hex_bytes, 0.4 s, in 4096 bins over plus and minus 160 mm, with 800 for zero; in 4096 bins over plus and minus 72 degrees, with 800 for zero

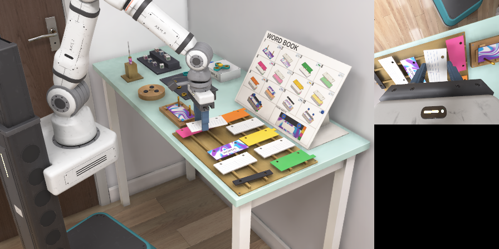R 15 734 1235, 0 100 0, -33 0 94, 53. Base. Camera 810, -2 51 86, 100 4 0

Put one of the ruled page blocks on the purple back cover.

831B0F74F7FB7FFAFF891800800800
